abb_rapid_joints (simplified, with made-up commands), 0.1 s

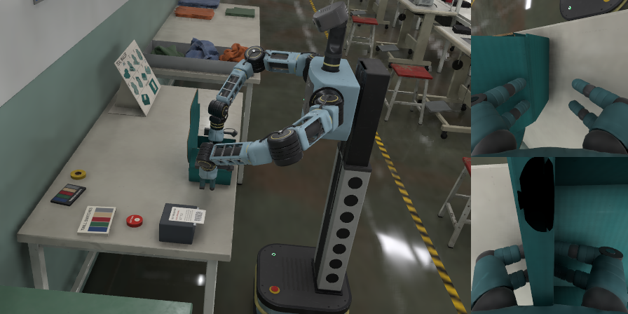R joints 88 26 -121 90 -93 60 155, 466 -123 780, 0 -4 -100, 1 100 -4, 4, tips 19 -11 106, 19 9 105, -19 9 105, -19 -11 106. L joints 80 61 -106 94 -54 50 101, 463 185 850, -1 -64 -77, 0 77 -64, 62, tips 19 38 120, 19 -40 121, -19 -38 120, -19 38 120. Torso joints 694. Base. Camera 362 1747 1807, 1 -88 -48, -99 -5 8
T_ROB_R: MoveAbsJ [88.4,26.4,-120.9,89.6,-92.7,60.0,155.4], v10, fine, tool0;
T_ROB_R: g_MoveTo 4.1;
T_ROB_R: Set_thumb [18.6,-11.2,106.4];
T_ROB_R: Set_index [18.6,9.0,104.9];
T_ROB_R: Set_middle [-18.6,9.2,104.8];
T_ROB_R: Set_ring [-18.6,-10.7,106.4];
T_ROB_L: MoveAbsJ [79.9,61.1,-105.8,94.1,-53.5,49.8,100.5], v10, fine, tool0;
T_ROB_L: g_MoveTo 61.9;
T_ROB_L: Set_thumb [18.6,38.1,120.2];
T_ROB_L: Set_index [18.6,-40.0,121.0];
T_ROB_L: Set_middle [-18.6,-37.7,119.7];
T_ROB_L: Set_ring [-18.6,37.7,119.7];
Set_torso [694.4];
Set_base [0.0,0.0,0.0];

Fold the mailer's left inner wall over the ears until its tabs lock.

T_ROB_R: MoveAbsJ [87.9,25.4,-121.3,88.6,-92.8,60.6,155.5], v40, fine, tool0;
T_ROB_R: g_MoveTo 0.5;
T_ROB_R: Set_thumb [18.6,-6.2,102.6];
T_ROB_R: Set_index [18.6,2.7,100.8];
T_ROB_R: Set_middle [-18.6,2.0,100.4];
T_ROB_R: Set_ring [-18.6,-0.9,99.3];
T_ROB_L: MoveAbsJ [83.8,55.5,-108.9,97.0,-57.1,45.6,109.8], v300, fine, tool0;
T_ROB_L: g_MoveTo 61.1;
T_ROB_L: Set_thumb [18.6,37.5,120.0];
T_ROB_L: Set_index [18.6,-38.8,121.1];
T_ROB_L: Set_middle [-18.6,-37.9,119.9];
T_ROB_L: Set_ring [-18.6,37.5,119.7];
Set_torso [693.6];
Set_base [0.0,0.1,0.0];
